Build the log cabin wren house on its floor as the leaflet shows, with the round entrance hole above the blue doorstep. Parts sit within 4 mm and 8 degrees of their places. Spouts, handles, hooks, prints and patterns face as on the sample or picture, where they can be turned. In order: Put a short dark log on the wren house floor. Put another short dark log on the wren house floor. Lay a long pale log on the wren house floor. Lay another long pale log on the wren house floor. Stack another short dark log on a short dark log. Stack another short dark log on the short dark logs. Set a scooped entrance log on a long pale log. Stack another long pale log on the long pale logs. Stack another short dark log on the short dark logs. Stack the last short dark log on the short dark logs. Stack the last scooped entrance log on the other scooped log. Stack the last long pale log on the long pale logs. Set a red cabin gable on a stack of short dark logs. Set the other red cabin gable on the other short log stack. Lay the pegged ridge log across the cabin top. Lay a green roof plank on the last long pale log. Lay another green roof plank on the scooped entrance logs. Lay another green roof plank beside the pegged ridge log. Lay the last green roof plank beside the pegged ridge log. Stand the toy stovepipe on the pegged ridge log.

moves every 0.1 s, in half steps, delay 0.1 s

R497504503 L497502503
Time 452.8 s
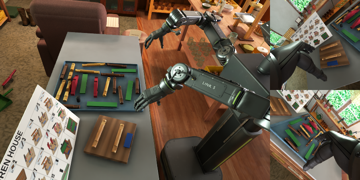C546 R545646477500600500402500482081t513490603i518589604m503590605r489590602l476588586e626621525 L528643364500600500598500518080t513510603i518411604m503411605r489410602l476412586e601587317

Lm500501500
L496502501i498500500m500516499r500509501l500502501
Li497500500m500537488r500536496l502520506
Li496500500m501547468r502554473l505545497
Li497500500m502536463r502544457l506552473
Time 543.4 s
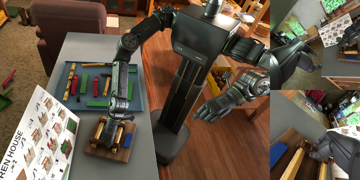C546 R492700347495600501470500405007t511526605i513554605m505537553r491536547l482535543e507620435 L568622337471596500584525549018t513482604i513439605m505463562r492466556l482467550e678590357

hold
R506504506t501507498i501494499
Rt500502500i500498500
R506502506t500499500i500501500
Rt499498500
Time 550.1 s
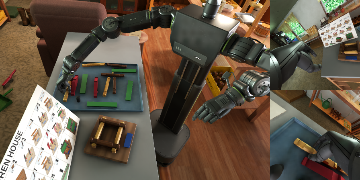C546 R418709432524596484403524496015t512520605i513559605m505537562r492534555l482533550e484625483 L568622337471596500584525549018t513482604i513439605m505463562r492466556l482467550e679591358

R503500503500500517500
R501500501500500528500
R509502503499500535500
R514504503499500538500
R516504501497500531500
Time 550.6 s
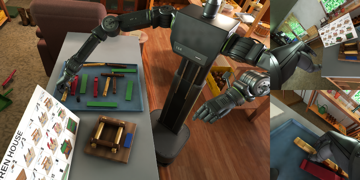C546 R416710432508598484400508497015t512520605i513559605m505537562r492534555l482533550e484622484 L568622337471596500584525549018t513482604i513439605m505463562r492466556l482467550e679591358

Re504514504
hold
hold
hold
Rt500503500i500497500
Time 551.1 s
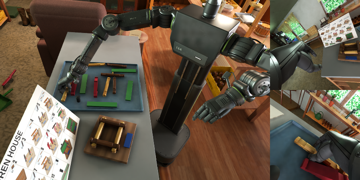C546 R416711432500599483400499497015t512520605i513559605m505537562r492534555l482533550e483623486 L568622337471596500584525549018t513482604i513439605m505463562r492466556l482467550e679591358

Rt500506500i500495500
Ri500495500
Rt500505500i500495500
Rt500501500i500498500
Rt501505498i501495498
Rt501510497i501490497m500500497r500500498l501500498
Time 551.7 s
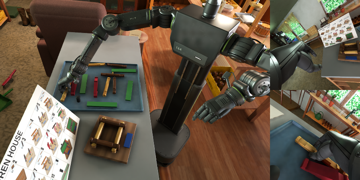C546 R416710432500599483400499497009t512524605i513554606m505537562r492534555l482533550e483623486 L568622337471596500584525549018t513482604i513439605m505463562r492466556l482467550e679591358

Rt501512497i501490497
R511498503t501511497r500500497
R511488503i502490497m500500497l501500498
R511472503r500500498
R514452500500496494500m500500497r500500498l500500498
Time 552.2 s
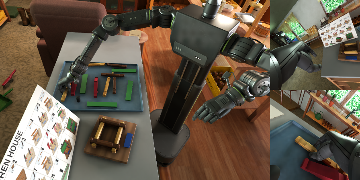C546 R416710432500599483400499496007t513526604i513553605m505537559r492534553l482533547e483622486 L568622337472596500584525549018t513482604i513439605m505463562r492466556l482467550e679591358

R523434491503494489500
R539418474503488480500m500500498r500500498l500500498
R559412457505484472500
R584420437505480463500m500500498r500500498l500501498e496460482
R604434423505478460500e498466467
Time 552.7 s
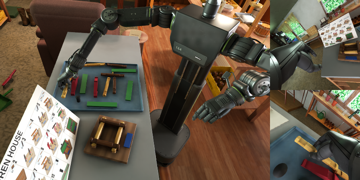C546 R420699429508598484401507492007t513526604i513553605m505537555r492533550l482533545e482615490 L568622337471596500584525549018t513482604i513439605m505463562r492466556l482467550e679591358

R620452413505476458500e501478453
R627466411504476459500m500501498r500501499l500501499e501494445
R631476410503476460500e504498439
R634484410503478463500
R635488411501480470500
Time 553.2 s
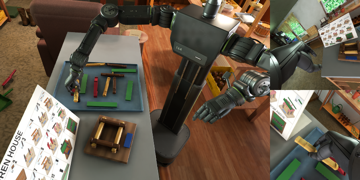C546 R441689413535593490408532479007t513526604i513553605m505538553r492534548l482535543e482609485 L568622337471596500584525549018t513482604i513439605m505463562r492466556l482467550e679591358

R637492413500482477500r500501499
R639494416497486486500
R641494417496488493500e511502438
R641496420494492503500e514492435
R641496420493496513500
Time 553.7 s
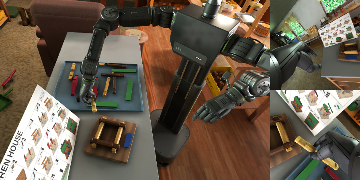C546 R469687395549587495417545468007t513526604i513553605m505538552r492535547l482535543e483608474 L568623337472596500584525549018t513482604i513439605m505463562r492466556l482467550e679591358

R642498421493498521500
R645500421492502528500
R645500421490504535500e539498401
R645502421489504540500e553502386
R641508426488506541500e566506379
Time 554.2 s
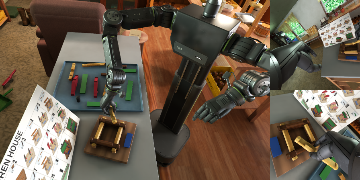C546 R493687381536593492412532466007t513526604i513553605m505538552r492535547l482535543e487606461 L568623337472596500584525549018t513482604i513439605m505463562r492466556l482467550e678591358

R632512431489506540500
R616520443490506535500
R594524453493506530500
R570524466494504523500
R548522477496502516500
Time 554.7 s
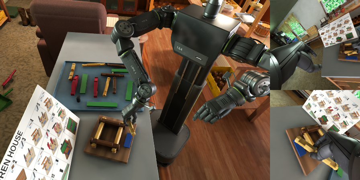C546 R515689368512598485405507468007t513526604i513553605m505538552r492535547l482535543e500609440 L569622337471596500584525549018t513482604i513439605m505463562r492466556l482467550e678590357

R527516487
hold
hold
hold
R504500501
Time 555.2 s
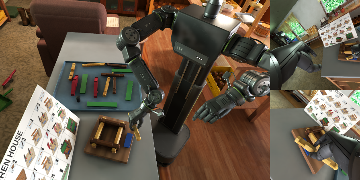C546 R521692365505598483405500469007t513526604i513553605m505538552r492535547l482535543e506612435 L568622337472596500584525549018t513482604i513439605m505463562r492466556l482467550e677590357

hold
hold
B502505494
B505514484
B509526470
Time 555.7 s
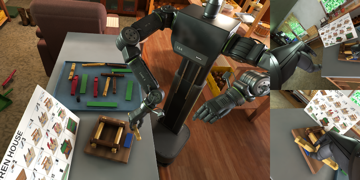C546 R521692365505598483405500469007t513526604i513553605m505538552r492535547l482535543e506612434 L568622337472596500584525549018t513482604i513439605m505463562r492466556l482467550e678590357

R507502496501500501500 B514537458
B518546448
B521553441
R503502497 B523557435
B523558434
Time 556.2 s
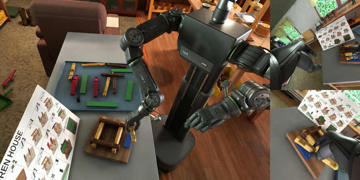C546 R516692362502599483401499484007t513526604i513553605m505538552r492535547l482535543e512613432 L559623327472596504590525536018t513482604i513439605m505463562r492466556l482467550e670591330

B522557434
B521556434
B521554436
B519551441
B516545449
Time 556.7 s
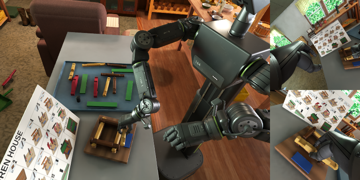C546 R506692357498599483400500508007t513526604i513553605m505538552r492535547l482535543e520614426 L539623313474596511596525513018t513482604i513439605m505463562r492466556l482467550e645589290

B512538459
Rt502510498r499501500 B509529469
B505519479
B502509490
hold
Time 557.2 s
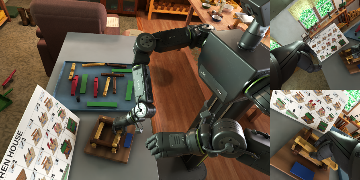C546 R500692356496599484402499522008t513525605i513553605m505538552r491536547l482535543e523613424 L527623307475596514597525499018t513482604i513439605m505463562r492466556l482467550e629589270

hold
hold
hold
hold
hold
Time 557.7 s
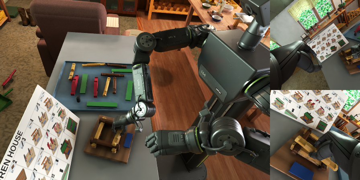C546 R501692357496599483402499522008t513525605i513553605m505538552r491536547l482535543e523613424 L527622308475596514597525499018t513482604i513439605m505463562r492466556l482467550e629589269

hold
hold
R497506497501498499500
R497512494504496499500
R496518493506494497500
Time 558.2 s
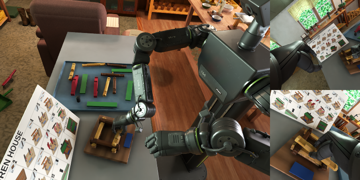C546 R500692356496599484402499522008t513525605i513553605m505538552r491536547l482535543e523613423 L527622308475596514597525499018t513482604i513439605m505463562r492466556l482467550e629589269

R496520493507492499500
R494520494507492499500
R494518494507494499500
R496516496
R497516497
